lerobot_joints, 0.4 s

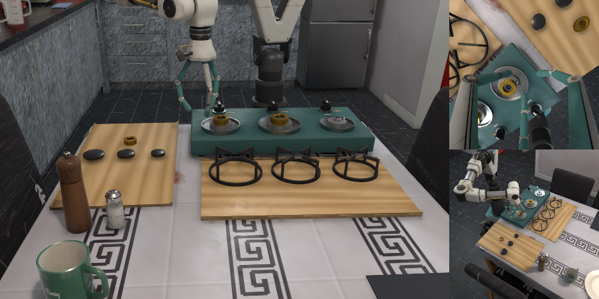R joints 85 84 -87 110 -93 85 22, 415 -401 120, 0 0 -100, -100 -7 0, 65, tips 0 -39 200, 33 19 199, -34 19 199. Torso joints 321. Base. Camera 1538 -695 549, -86 28 -44, 31 95 1
{"j1.pos": 85.1, "j2.pos": 84.0, "j3.pos": -86.8, "j4.pos": 109.7, "j5.pos": -92.7, "j6.pos": 85.5, "j7.pos": 22.0, "grip.pos": 37, "thumb_x.pos": 0.0, "thumb_y.pos": -38.8, "thumb_z.pos": 199.7, "index_x.pos": 33.2, "index_y.pos": 19.5, "index_z.pos": 199.2, "middle_x.pos": -33.5, "middle_y.pos": 19.4, "middle_z.pos": 199.5, "t1.pos": 320.8, "forward.pos": 0.0, "left.pos": 0.0, "turn_left.pos": 0.0}

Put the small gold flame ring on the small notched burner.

{"j1.pos": 80.6, "j2.pos": 96.2, "j3.pos": -88.1, "j4.pos": 100.1, "j5.pos": -90.7, "j6.pos": 79.2, "j7.pos": -3.1, "grip.pos": 37, "thumb_x.pos": 0.0, "thumb_y.pos": -38.5, "thumb_z.pos": 199.7, "index_x.pos": 32.9, "index_y.pos": 19.8, "index_z.pos": 199.2, "middle_x.pos": -33.6, "middle_y.pos": 19.8, "middle_z.pos": 199.5, "t1.pos": 317.5, "forward.pos": 0.0, "left.pos": -0.1, "turn_left.pos": 0.0}
